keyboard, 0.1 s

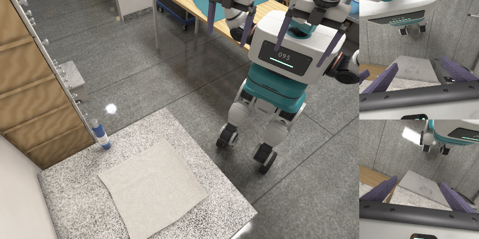R 173 471 744, 0 100 0, 79 0 -61, 128. L 386 447 604, 0 100 0, 79 0 -61, 128. Base. Camera 817, 0 80 60, 100 0 0

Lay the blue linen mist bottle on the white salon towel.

B 4 0 0.0
